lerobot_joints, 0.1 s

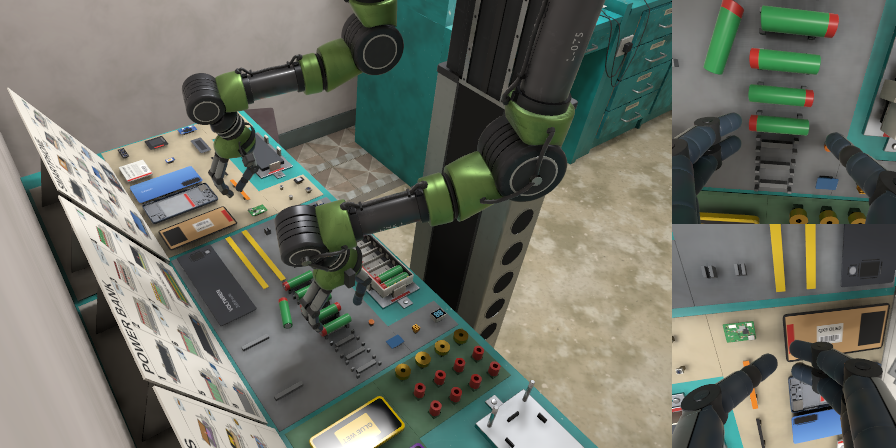R joints 18 -12 96 -11 -113 -20, 323 -314 891, 14 -1 -99, 99 1 14, 11, tips 0 -15 145, 12 14 146, -12 14 147. L joints -26 -5 81 18 -112 27, 309 76 857, 0 0 -100, -100 0 0, 76, tips 0 47 145, 12 -46 147, -12 -47 147. Torso joints 833. Base. Camera 695 623 1670, -42 -61 -67, -83 56 2
{"right_j1.pos": 17.9, "right_j2.pos": -12.2, "right_j3.pos": 95.6, "right_j4.pos": -11.0, "right_j5.pos": -113.2, "right_j6.pos": -20.0, "right_grip.pos": 9, "right_thumb_x.pos": 0.0, "right_thumb_y.pos": -14.6, "right_thumb_z.pos": 144.8, "right_index_x.pos": 11.5, "right_index_y.pos": 13.5, "right_index_z.pos": 146.2, "right_middle_x.pos": -11.5, "right_middle_y.pos": 13.6, "right_middle_z.pos": 146.6, "left_j1.pos": -25.7, "left_j2.pos": -4.5, "left_j3.pos": 80.8, "left_j4.pos": 17.9, "left_j5.pos": -112.3, "left_j6.pos": 27.3, "left_grip.pos": 60, "left_thumb_x.pos": 0.0, "left_thumb_y.pos": 47.0, "left_thumb_z.pos": 145.3, "left_index_x.pos": 11.5, "left_index_y.pos": -45.8, "left_index_z.pos": 146.6, "left_middle_x.pos": -11.5, "left_middle_y.pos": -46.5, "left_middle_z.pos": 146.6, "t1.pos": 832.7, "forward.pos": 0.0, "left.pos": 0.0, "turn_left.pos": 0.0}

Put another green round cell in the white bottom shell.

{"right_j1.pos": 17.9, "right_j2.pos": -12.3, "right_j3.pos": 95.7, "right_j4.pos": -11.0, "right_j5.pos": -113.2, "right_j6.pos": -20.1, "right_grip.pos": 9, "right_thumb_x.pos": 0.0, "right_thumb_y.pos": -14.7, "right_thumb_z.pos": 144.8, "right_index_x.pos": 11.5, "right_index_y.pos": 13.7, "right_index_z.pos": 146.2, "right_middle_x.pos": -11.5, "right_middle_y.pos": 12.8, "right_middle_z.pos": 146.4, "left_j1.pos": -25.4, "left_j2.pos": -3.8, "left_j3.pos": 79.2, "left_j4.pos": 17.2, "left_j5.pos": -111.3, "left_j6.pos": 26.7, "left_grip.pos": 61, "left_thumb_x.pos": 0.0, "left_thumb_y.pos": 47.3, "left_thumb_z.pos": 145.3, "left_index_x.pos": 11.5, "left_index_y.pos": -46.5, "left_index_z.pos": 146.5, "left_middle_x.pos": -11.5, "left_middle_y.pos": -46.2, "left_middle_z.pos": 146.6, "t1.pos": 832.8, "forward.pos": 0.1, "left.pos": 0.1, "turn_left.pos": 0.0}
